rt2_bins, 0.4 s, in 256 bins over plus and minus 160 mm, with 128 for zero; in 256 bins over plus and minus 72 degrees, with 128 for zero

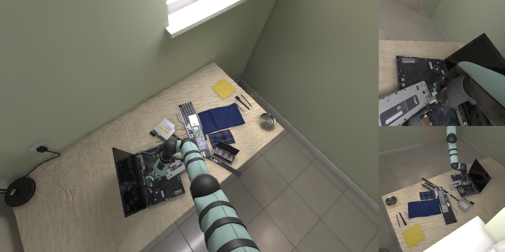R 408 26 874, 15 -1 -99, -42 90 -7, 0, tips 15 38 124, 21 53 126, 5 50 124, -12 43 55, -28 40 51. Base. Camera 246 -34 1777, 31 -22 -93, -59 -81 0

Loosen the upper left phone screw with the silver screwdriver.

0 127 128 128 126 127 135 255 128 128 128 128 128 128 128 128 128 128 128 128 128 128 128 128 128 128
